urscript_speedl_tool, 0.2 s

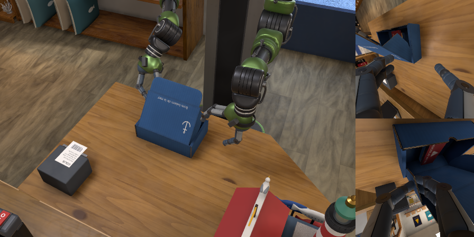R -119 895 931, -2 63 -78, 93 -28 -24, 0, tips 0 -7 144, 12 6 146, -12 9 147. L 102 874 758, -50 81 29, 62 57 -54, 85, tips 0 51 146, 12 -50 147, -12 -51 147. Base. Camera 1014, -2 73 68, 100 2 0

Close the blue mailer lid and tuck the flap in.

speedl(in_tool([0.000, 0.000, 0.000, 0.00, 0.00, 0.00]), a=5) # right
rq_move(255) # right
set_thumb([0.000, 0.000, 0.000]) # right
set_index([0.000, 0.000, 0.000]) # right
set_middle([0.000, 0.000, 0.000]) # right
speedl(in_tool([-0.157, -0.005, 0.024, 0.45, 0.70, 0.11]), a=5) # left
rq_move(83) # left
set_thumb([0.000, 0.000, 0.000]) # left
set_index([0.000, 0.000, 0.000]) # left
set_middle([0.000, 0.000, 0.000]) # left
set_base([0.000, 0.000, 0.00])
